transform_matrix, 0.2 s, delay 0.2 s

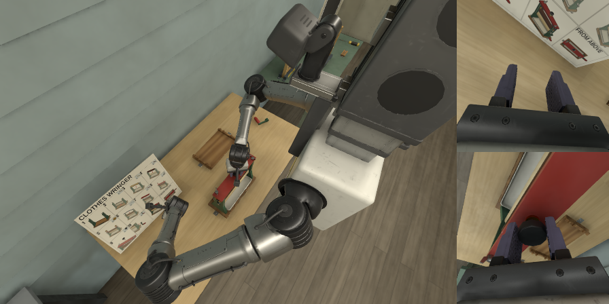R 302 -11 243, 1 -1 -100, 78 63 0, 36. L 486 299 162, 42 6 -91, 30 -95 8, 44. Base. Camera 120 449 1203, 24 -48 -85, -86 -51 4
right matrix: -0.632 0.775 0.008 0.302 0.775 0.632 -0.014 -0.011 -0.016 -0.003 -1.000 0.243; gripper: 0.036
left matrix: 0.856 0.300 0.421 0.486 0.304 -0.951 0.058 0.299 0.417 0.079 -0.905 0.162; gripper: 0.044
base: 0.000 0.000 0.000

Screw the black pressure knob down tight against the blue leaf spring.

right matrix: 0.196 0.981 0.007 0.300 0.981 -0.196 -0.008 -0.007 -0.007 0.008 -1.000 0.243; gripper: 0.032
left matrix: 0.857 0.300 0.420 0.485 0.304 -0.951 0.058 0.300 0.417 0.078 -0.906 0.161
